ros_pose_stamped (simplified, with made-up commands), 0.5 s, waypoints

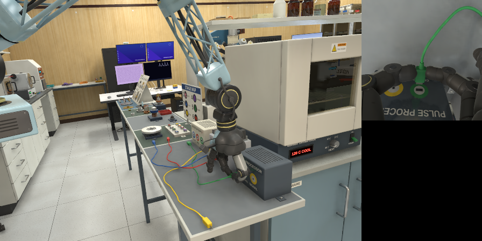R 663 -348 898, 10 0 -99, 26 97 2, 12, tips 0 -20 157, 30 96 176, 0 15 160, -30 95 176. Camera 100 -828 1308, 59 76 -27, 78 -62 -8
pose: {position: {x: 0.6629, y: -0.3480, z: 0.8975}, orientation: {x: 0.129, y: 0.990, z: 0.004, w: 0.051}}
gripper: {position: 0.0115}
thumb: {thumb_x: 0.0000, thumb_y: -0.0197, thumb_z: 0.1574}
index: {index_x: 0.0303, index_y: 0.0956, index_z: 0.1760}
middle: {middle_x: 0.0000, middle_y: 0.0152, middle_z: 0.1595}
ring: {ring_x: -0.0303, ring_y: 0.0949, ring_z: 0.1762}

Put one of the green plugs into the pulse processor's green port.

pose: {position: {x: 0.6716, y: -0.3506, z: 0.8970}, orientation: {x: 0.118, y: 0.992, z: 0.009, w: 0.049}}
gripper: {position: 0.0003}
thumb: {thumb_x: 0.0000, thumb_y: -0.0027, thumb_z: 0.1474}
index: {index_x: 0.0303, index_y: 0.0954, index_z: 0.1761}
middle: {middle_x: 0.0000, middle_y: -0.0120, middle_z: 0.1422}
ring: {ring_x: -0.0303, ring_y: 0.0945, ring_z: 0.1763}
